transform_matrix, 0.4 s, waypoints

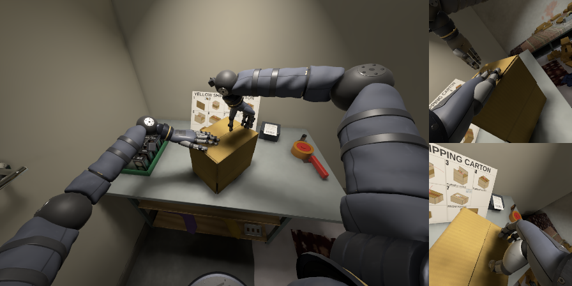R 583 -289 1042, -2 8 -100, 27 -96 -8, 58, tips 15 11 125, 21 82 125, 5 85 126, -13 83 122, -27 84 111. L 565 -96 955, -7 -33 -94, 18 92 -34, 31, tips 55 -104 74, 27 -145 95, 4 -154 99, -15 -146 97, -40 -125 83. Base. Head -19 41. Camera 130 -26 1397, 71 -24 -66, -33 -95 0
right matrix: 0.964 0.266 -0.019 0.583 0.267 -0.960 0.078 -0.289 0.002 -0.081 -0.997 1.042; gripper: 0.058; thumb: 0.015 0.011 0.125; index: 0.021 0.082 0.125; middle: 0.005 0.085 0.126; ring: -0.013 0.083 0.122; little: -0.027 0.084 0.111
left matrix: -0.980 0.184 -0.073 0.565 0.198 0.924 -0.328 -0.096 0.007 -0.336 -0.942 0.955; gripper: 0.031; thumb: 0.055 -0.104 0.074; index: 0.027 -0.145 0.095; middle: 0.004 -0.154 0.099; ring: -0.015 -0.146 0.097; little: -0.040 -0.125 0.083
base: 0.000 0.000 0.000
head: -0.332 0.722

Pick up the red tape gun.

right matrix: 0.990 0.142 0.021 0.543 0.140 -0.987 0.082 -0.399 0.032 -0.078 -0.996 1.039; gripper: 0.045; thumb: 0.015 0.017 0.124; index: 0.021 0.078 0.125; middle: 0.004 0.077 0.125; ring: -0.013 0.077 0.122; little: -0.027 0.079 0.110
left matrix: -0.980 0.185 -0.074 0.565 0.199 0.935 -0.293 -0.095 0.015 -0.302 -0.953 0.948; gripper: 0.028; thumb: 0.055 -0.104 0.075; index: 0.027 -0.143 0.097; middle: 0.004 -0.150 0.103; ring: -0.016 -0.140 0.102; little: -0.040 -0.124 0.084
